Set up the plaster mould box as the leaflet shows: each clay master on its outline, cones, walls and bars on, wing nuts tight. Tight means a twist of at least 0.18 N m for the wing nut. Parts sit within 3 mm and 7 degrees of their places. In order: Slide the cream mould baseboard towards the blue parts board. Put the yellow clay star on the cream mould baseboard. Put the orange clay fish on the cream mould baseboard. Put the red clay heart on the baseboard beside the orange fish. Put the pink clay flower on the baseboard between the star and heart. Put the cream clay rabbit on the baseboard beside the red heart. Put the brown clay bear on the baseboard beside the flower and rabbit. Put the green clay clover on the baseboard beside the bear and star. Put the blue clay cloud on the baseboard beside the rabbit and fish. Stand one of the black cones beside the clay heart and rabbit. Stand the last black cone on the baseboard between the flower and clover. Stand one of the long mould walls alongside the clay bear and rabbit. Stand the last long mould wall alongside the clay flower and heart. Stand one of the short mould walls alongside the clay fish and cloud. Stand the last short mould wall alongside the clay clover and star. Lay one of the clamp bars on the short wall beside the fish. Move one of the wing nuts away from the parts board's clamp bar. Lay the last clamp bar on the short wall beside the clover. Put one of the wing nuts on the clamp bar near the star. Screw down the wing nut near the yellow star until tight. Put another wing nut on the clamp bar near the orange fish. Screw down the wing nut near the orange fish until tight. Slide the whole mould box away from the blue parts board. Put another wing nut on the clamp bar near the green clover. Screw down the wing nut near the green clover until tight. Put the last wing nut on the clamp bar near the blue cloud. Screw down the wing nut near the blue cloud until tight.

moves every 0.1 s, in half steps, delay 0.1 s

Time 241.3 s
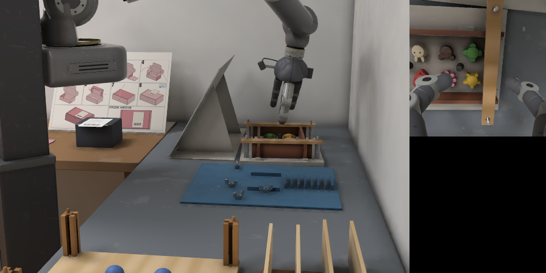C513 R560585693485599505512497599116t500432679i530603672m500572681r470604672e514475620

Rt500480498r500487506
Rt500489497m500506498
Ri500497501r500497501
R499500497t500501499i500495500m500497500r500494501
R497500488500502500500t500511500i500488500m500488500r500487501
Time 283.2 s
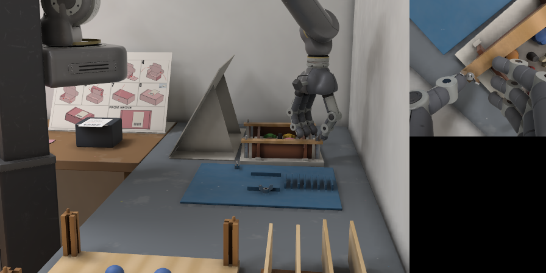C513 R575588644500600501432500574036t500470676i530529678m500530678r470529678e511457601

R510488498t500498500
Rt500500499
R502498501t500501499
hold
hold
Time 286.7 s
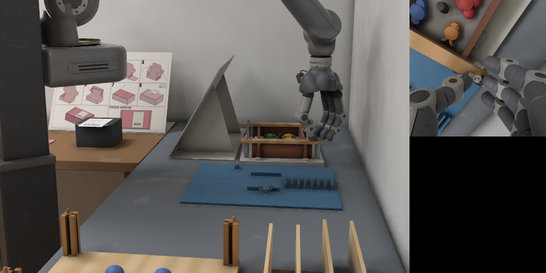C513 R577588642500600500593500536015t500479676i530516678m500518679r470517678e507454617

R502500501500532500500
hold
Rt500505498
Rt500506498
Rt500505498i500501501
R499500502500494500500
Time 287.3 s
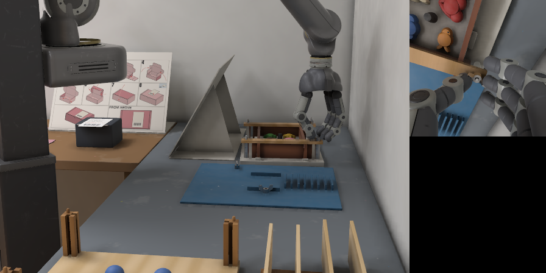C513 R577588642500600500598500519015t500479676i530517678m500518679r470517678e506454619

R499500502500482500500t500506498i500501500
R501496503500462500500
R502490501500442500500
R500480500500442500500m500498499
R497470501500456500500m500501500
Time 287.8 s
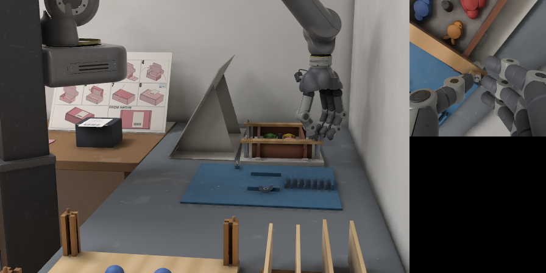C513 R577586642501600500584500554008t500484675i530517678m500515678r470517678e506453615

R483474510500482500500t500499500m500502500
R462484519498512499500t500497501
R435496531499534497500t500496501
R413502541502550496500
R402512547502558496500
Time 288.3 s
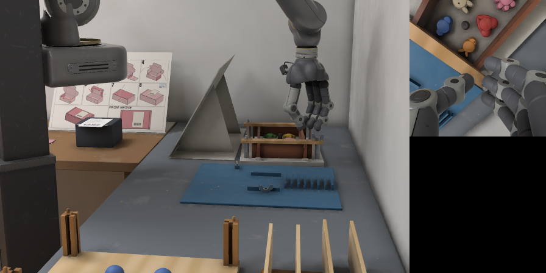C513 R564582649503600500591498541012t500482675i530518678m500517678r470517678e498443620

R401524549501558498500
R407530545501554498500
R418528539501548498500
R440518529501536498500
R463512517503522499500
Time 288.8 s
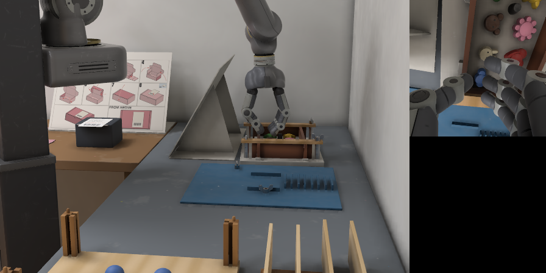C513 R540589660505600499600495495013t500481676i530518678m500517678r470517678e487438636

R482508507502512501500
hold
R499500502
hold
hold
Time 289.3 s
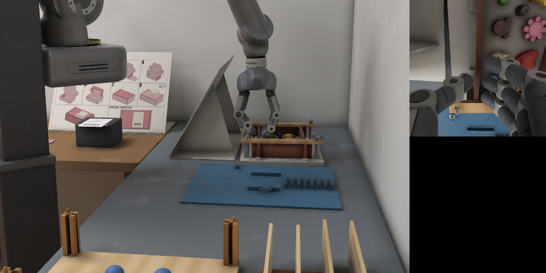C513 R538590662505600500599495490013t500481676i530518678m500517678r470517678e486438637

R502508501500498500500
R502520505498498499500
R501524507498498499500
R500522504
R500516500
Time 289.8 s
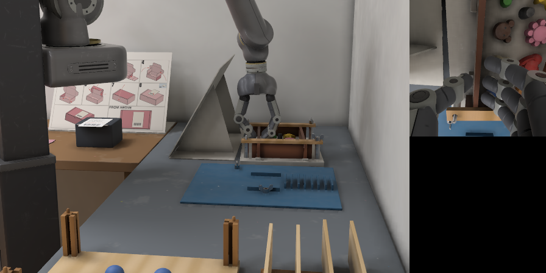C513 R538595663505600499599495491013t500481676i530518678m500517678r470517678e488442640

hold
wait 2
Rr500499500
Rt500504500i500496500m500496500r500495500
hold
Rt500504500i500495500m500496500r500495500
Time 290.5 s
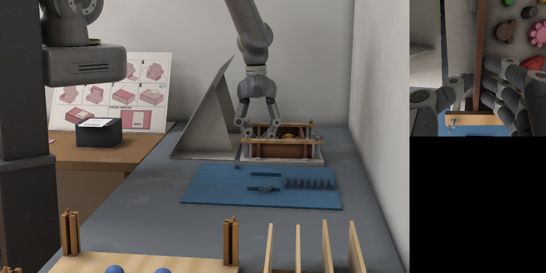C513 R538595663505600499599495491010t500482676i530516678m500516678r470515678e488442640

Rt500504500i500495500m500496500r500495500
Rt500499500i500495500m500496500r500499500
Ri500501500m500495500
Rt500506498i500498499m500498499r500497499
Rt500515494i500494497m500496497r500492497
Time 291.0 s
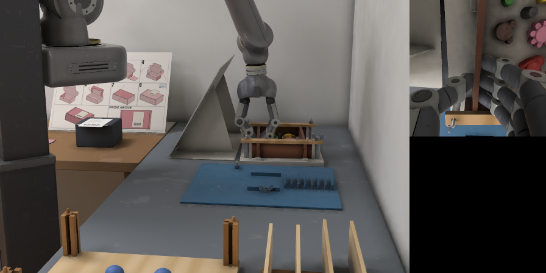C513 R538595663505600499599495491005t500483676i530512678m500511678r470512678e488442640

Rt500522490i500490496m500492496r500489495
Ri500489495m500491496r500489495
Rm500490496
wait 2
R503500503
R506500507
R513498514
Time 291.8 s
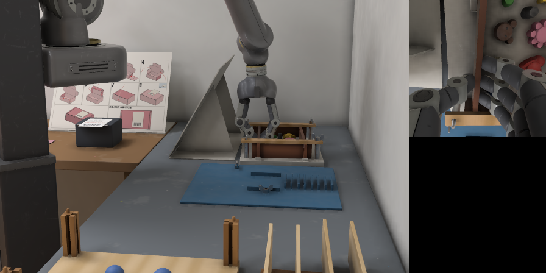C513 R538596663505600499599495491002t500486675i530512677m500511677r470511678e489443640

R522498525
R530500532501502498500
R533500534
R533498534
R534500532
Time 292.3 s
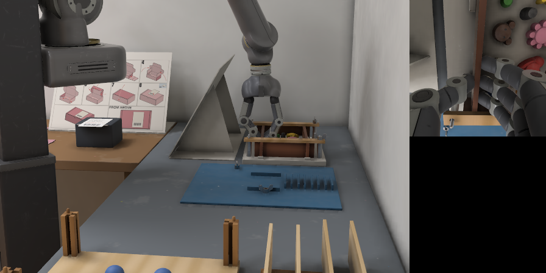C513 R543596667504600498599495490002t500485675i530511677m500511677r470510678e490446642

R534500532
R536498533502500496500
R536500533502502496500
R534500532
R533500534
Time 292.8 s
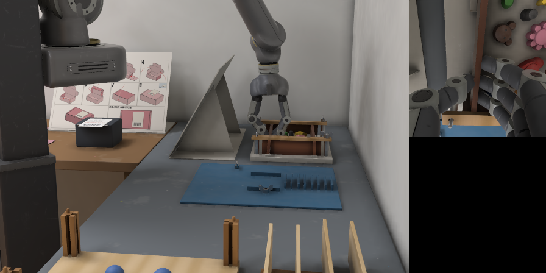C513 R549595673505600498599495488002t500485675i530511677m500510677r470509677e491451645

R535500535
R534498532501500498500e512520503
R534500532e512522503
R534500532502500496500
R531498529502500496500
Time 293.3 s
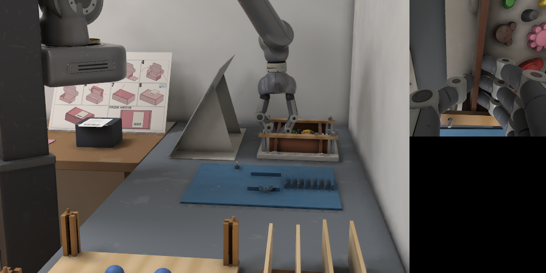C513 R556595680504600498599495487002t500484676i530511677m500510677r470509677e493456647

R527500524
R520500519
R512500512
hold
hold
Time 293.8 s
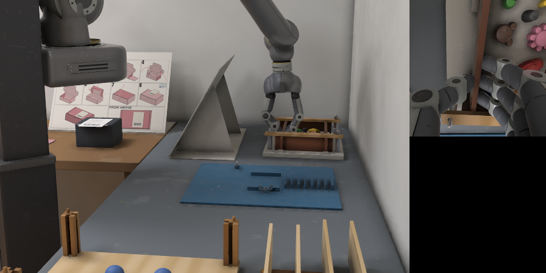C513 R559595683505600498599495487002t500485675i530512677m500510677r470509677e494459648

hold
hold
hold
hold
R500500500500500500500
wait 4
Rt500511496i500494498m500495498r500495498
Rt500501500i500499500m500499500r500499500
Rt500499500i500501500m500501500r500501500
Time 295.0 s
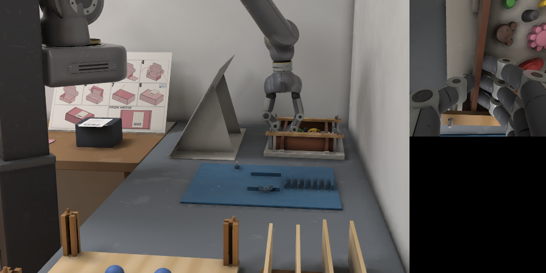C513 R560595684505600498599494487004t500484676i530513678m500512678r470510678e494459648

Rt500497500i500502500m500503500r500503500
Rt500497499i500504499m500504499r500504499
Rm500503500
Rt500498500i500502500m500502500r500502500
Ri500501501m500502501r500504501
Ri500501501m500502501r500504501
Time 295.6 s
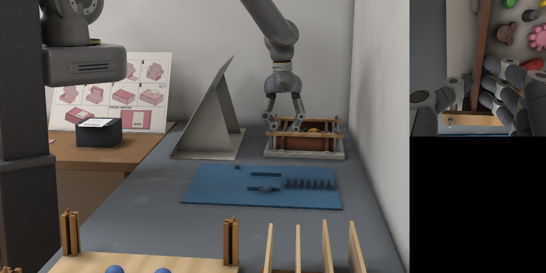C513 R560596684505600498599494487011t500481675i530517678m500515678r470514677e494459648

Rm500502500
Rm500502500
hold
hold
R502486501t500492500i500508500m500508500r500508500
R503470499501498498500t500486500i500514500m500514500r500514500
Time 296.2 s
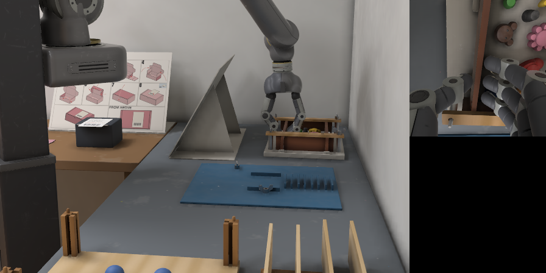C513 R560595684505600498599495487014t500480676i530518678m500518678r470518678e494459648

R504458486501492498500
R504452465499482502500
R506460435498464504500t500496500
R504474408497448503500
R496492392497436503500
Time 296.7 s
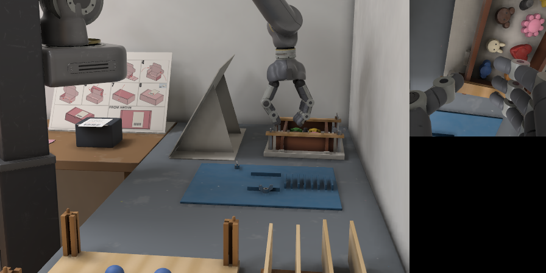C513 R561584670505600499599495514041t500467676i530531678m500532678r470531678e494447637

R482506388498428504500
R465516392498422504500
R450522398497420503500
R434528411497420503500
R419530424498422506500
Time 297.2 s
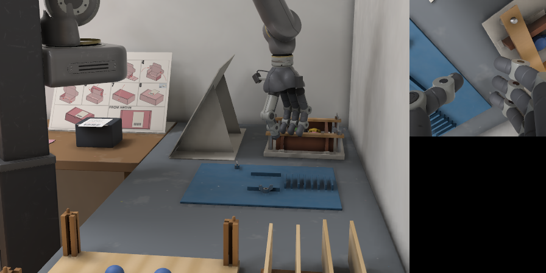C513 R550589642504600500563498578042t500467676i530531678m500532678r470531678e497439614

R409532438498426504500
R404532450498432504500
R409526468498442504500
R424520479499456502500
R445516485499470502500
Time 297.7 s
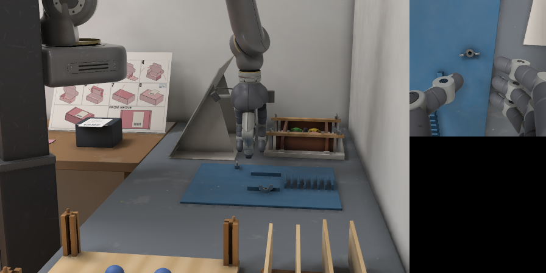C513 R525596629501600501508499600042t500467676i530531678m500532678r470531678e496435607

R466510492499482502500
R486504498
hold
hold
R501500498
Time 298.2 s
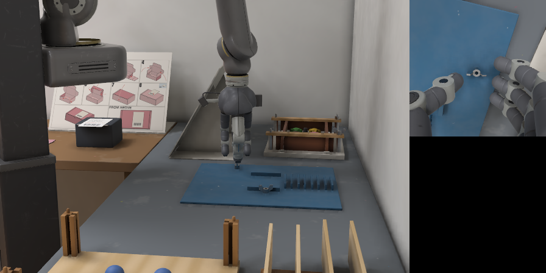C513 R521598629500600500500500600042t500467676i530531678m500532678r470531678e496435608

hold
hold
R501514498
R502526496497502501500
R501528498
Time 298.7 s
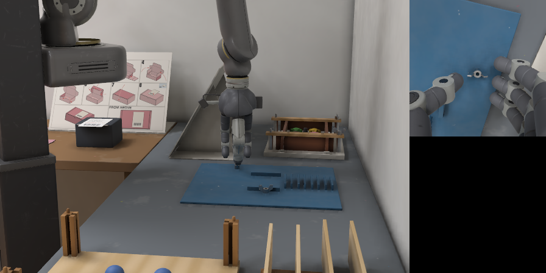C513 R521601628500600500500500600042t500467676i530531678m500532678r470531678e497437610

R499522502
R498514499
hold
hold
hold
R501498503501500498500t500508500i500491500m500492500r500492500
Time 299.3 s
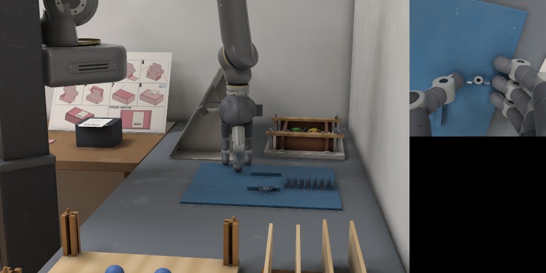C513 R521604628500600499501501600042t500467676i530531678m500532678r470531678e499440612

R501498503503500499500t500501500i500499500m500499500r500499500
Rt500504499i500498499m500498499r500498499
Rt500505500i500494500m500495500r500495500
Rt500504500i500495500m500496500r500496500
Rt500504500m500496500
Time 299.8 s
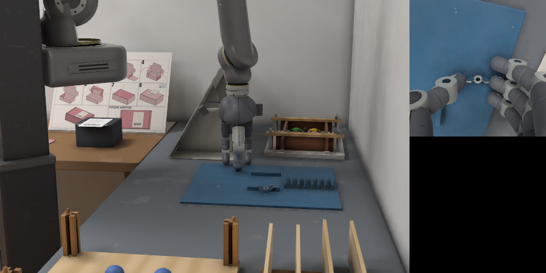C513 R521604628500600500501500600031t500472675i530525678m500527678r470526678e499440611

Rt500499500m500499500
Rt500502499i500499499m500498499
Rt500503499r500499500
Rt500504499i500499500
hold
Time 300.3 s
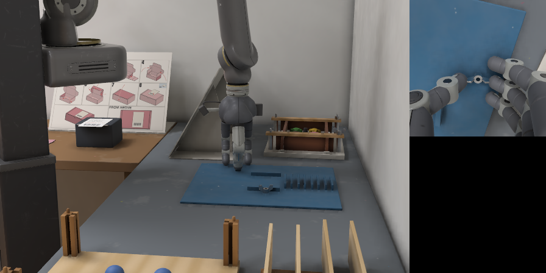C513 R521604628500600500501500600031t500473675i530522677m500527678r470524678e499440611

Rm500497500
Ri500499500
hold
Rm500496499r500499500
hold
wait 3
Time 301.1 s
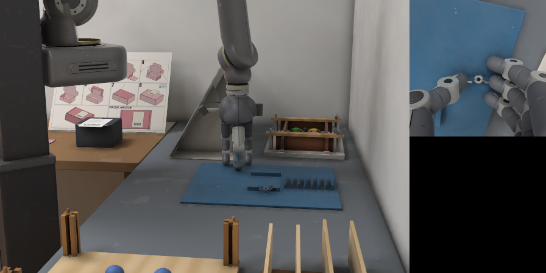C513 R521604628500600500501500600030t500473675i530522678m500527678r470523678e499440611

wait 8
R502484501
R508468508500496500500
R531456530500488500500
R553450555500478500500
R569446573501472503500
